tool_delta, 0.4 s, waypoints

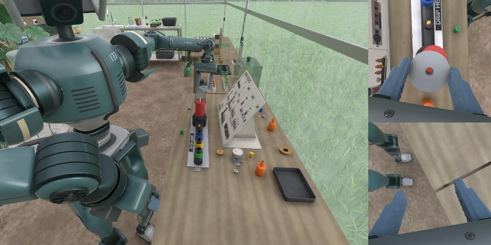R -97 345 230, 15 90 40, 94 -1 -35, 66. L 101 408 944, -12 90 -42, -95 2 32, 51. Base. Camera 648, -1 56 83, 100 1 0

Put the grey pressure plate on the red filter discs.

R500500500500500500500 L481512496499500501495 B500500500
